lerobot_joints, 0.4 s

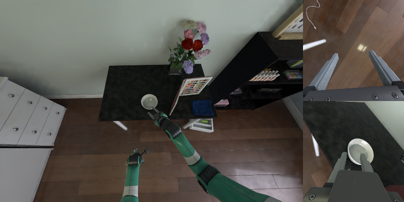R joints -8 2 96 0 -45 -25, 469 -136 882, 79 11 -60, 37 -87 34, 35. L joints -24 11 45 1 -50 125, 262 77 639, 8 -6 -100, -98 -20 -7, 80. Torso joints 336. Camera 254 -28 1551, 38 -19 -90, -45 -89 0
{"right_j1.pos": -7.8, "right_j2.pos": 1.7, "right_j3.pos": 96.1, "right_j4.pos": -0.2, "right_j5.pos": -44.8, "right_j6.pos": -24.6, "right_grip.pos": 43, "left_j1.pos": -24.2, "left_j2.pos": 10.9, "left_j3.pos": 44.9, "left_j4.pos": 1.4, "left_j5.pos": -50.2, "left_j6.pos": 124.6, "left_grip.pos": 100, "t1.pos": 335.8}

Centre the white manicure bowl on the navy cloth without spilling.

{"right_j1.pos": -7.8, "right_j2.pos": 1.7, "right_j3.pos": 97.1, "right_j4.pos": -0.2, "right_j5.pos": -45.9, "right_j6.pos": -24.6, "right_grip.pos": 43, "left_j1.pos": -24.2, "left_j2.pos": 9.9, "left_j3.pos": 47.6, "left_j4.pos": 1.4, "left_j5.pos": -52.0, "left_j6.pos": 124.6, "left_grip.pos": 100, "t1.pos": 293.7}
